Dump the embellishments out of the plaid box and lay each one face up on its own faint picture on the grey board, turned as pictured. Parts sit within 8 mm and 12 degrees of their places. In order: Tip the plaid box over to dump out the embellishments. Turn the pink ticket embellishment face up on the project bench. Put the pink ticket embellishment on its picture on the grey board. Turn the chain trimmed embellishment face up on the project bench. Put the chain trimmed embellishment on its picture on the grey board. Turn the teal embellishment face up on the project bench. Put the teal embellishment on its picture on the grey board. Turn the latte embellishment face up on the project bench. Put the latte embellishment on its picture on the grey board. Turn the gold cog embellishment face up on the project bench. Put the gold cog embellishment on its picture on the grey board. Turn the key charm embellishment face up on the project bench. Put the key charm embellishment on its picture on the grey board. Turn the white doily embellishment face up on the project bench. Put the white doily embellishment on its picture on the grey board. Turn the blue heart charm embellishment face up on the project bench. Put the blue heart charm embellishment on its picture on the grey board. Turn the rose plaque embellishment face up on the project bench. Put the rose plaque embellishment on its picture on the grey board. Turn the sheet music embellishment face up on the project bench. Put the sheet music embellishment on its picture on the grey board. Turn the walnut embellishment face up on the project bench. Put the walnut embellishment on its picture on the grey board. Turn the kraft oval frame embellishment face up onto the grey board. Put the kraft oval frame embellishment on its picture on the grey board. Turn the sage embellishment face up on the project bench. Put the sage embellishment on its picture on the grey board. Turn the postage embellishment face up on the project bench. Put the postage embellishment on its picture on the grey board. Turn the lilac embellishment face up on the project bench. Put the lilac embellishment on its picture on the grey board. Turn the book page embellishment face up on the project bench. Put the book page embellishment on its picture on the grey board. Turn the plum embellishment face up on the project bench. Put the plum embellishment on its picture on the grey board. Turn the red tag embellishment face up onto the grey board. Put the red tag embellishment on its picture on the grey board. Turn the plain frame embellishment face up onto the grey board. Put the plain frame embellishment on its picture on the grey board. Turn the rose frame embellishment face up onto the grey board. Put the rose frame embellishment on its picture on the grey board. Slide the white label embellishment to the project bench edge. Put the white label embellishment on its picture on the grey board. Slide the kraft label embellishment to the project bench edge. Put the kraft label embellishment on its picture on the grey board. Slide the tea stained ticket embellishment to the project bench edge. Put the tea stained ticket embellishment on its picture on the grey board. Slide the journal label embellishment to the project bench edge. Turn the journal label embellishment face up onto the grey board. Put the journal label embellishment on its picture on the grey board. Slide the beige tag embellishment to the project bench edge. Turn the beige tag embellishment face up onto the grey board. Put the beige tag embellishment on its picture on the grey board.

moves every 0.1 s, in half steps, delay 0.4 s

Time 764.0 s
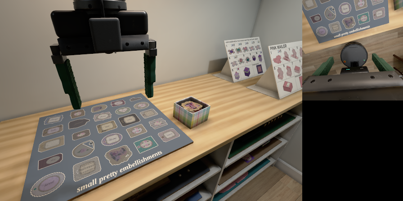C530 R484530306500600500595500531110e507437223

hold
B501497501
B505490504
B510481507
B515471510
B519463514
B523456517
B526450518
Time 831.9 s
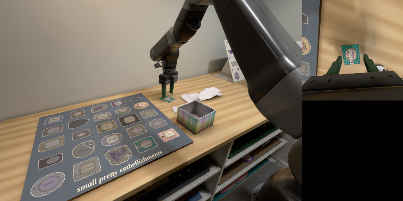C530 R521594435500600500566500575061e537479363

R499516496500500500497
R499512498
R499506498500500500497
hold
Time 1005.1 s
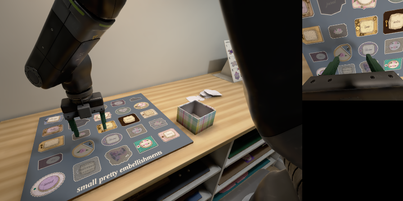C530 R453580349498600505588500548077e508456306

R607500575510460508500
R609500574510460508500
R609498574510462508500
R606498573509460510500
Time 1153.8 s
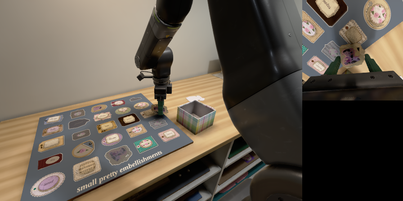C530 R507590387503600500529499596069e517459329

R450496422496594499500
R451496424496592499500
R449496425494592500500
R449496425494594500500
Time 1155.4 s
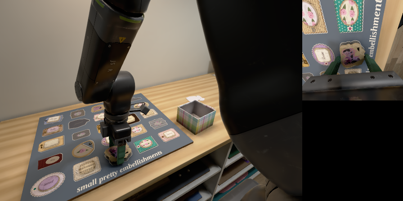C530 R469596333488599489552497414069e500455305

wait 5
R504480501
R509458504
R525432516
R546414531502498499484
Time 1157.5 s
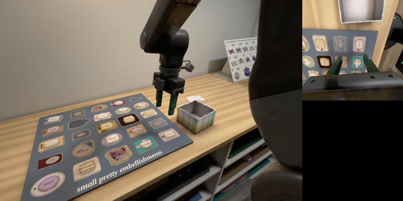C530 R516573368492599494559500419060e532446313

R606508577505494497500
R604514580507494496500
R601528577507494496500
R596544572505494497500
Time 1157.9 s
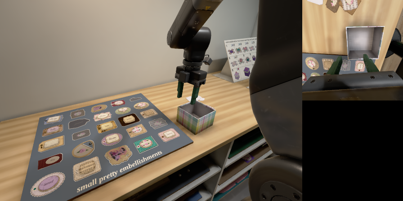C530 R537573384494600496561501421060e539449321

R580568559503496497500
R557586543503498497500
R531574523
R510550506
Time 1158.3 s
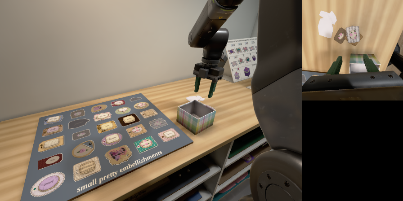C530 R560576402496600500565503424060e548456334

R500524500
hold
hold
hold
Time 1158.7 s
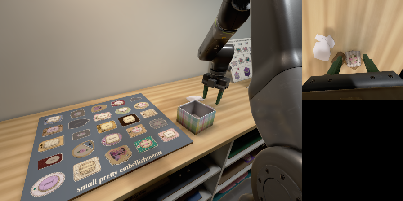C530 R573592412497600501567503425060e554468348

hold
hold
R497498497
hold
R497498497
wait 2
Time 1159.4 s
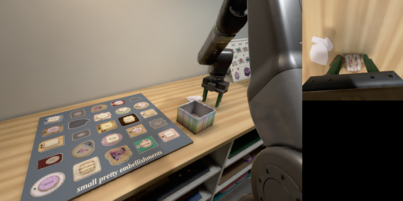C530 R573596412498600502567503425060e554470350

R499510498
R499520498
R499520498
R499512498
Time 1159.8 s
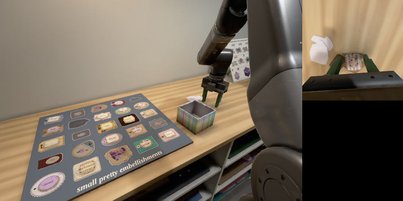C530 R573596412498600502567503425060e554469350

hold
hold
R499498498500500500497
R499498498500500500496
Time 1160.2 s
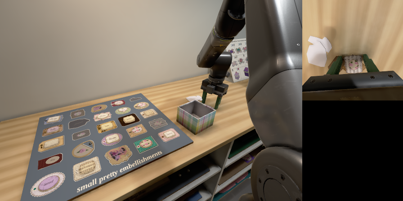C530 R573600412498600502567503425060e554472352

hold
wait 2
R499498496502500499497
hold
hold
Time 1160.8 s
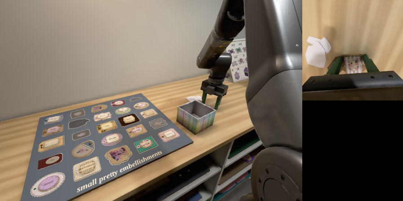C530 R573600412498600502567503425060e554472352

hold
hold
R506498500
R513498501
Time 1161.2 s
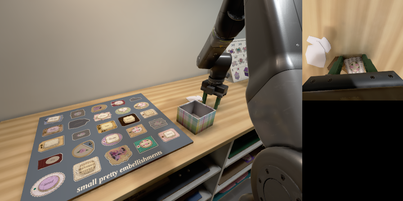C530 R573600412498600502567503425054e554472352

R516500500
R518498499
R521498501500502500500
R520500499500504500497
R518500497500506500500
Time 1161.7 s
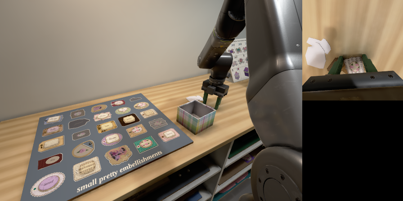C530 R574600412498600502567503425054e555472352

R518500497500508500500
hold
R504498499
hold
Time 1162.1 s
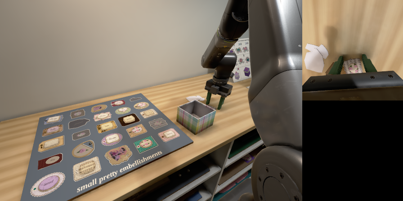C530 R579600412498600502565503424053e558473352

hold
R498494501499494498512
R495492505499488498500
R490496509497484497500
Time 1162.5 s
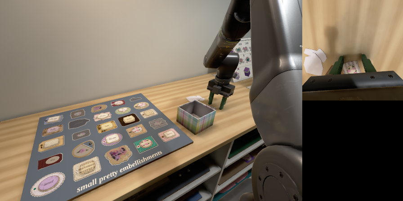C530 R581600412498600502563503422051e559473353

R488500509497484497500
R487502506499490498500
R488502501
R490502494
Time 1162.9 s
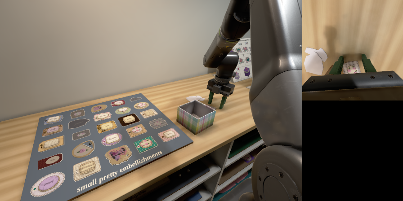C530 R581599413498600502566502425051e559473353

R491502490500500500500
R490500486
R490500484
R490500486
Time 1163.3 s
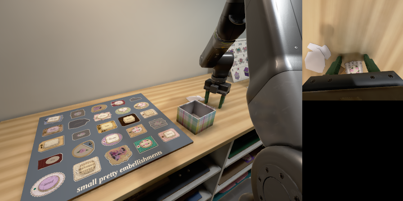C530 R578600415500600500572500430063e557474354

R491500490
R494500493
R497500495
hold
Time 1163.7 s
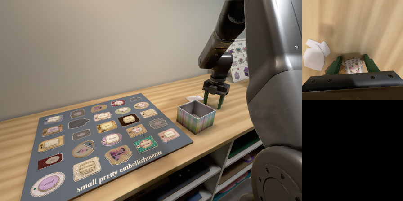C530 R576600413500600500572500430063e556473353

hold
hold
R499500496500500500497
hold
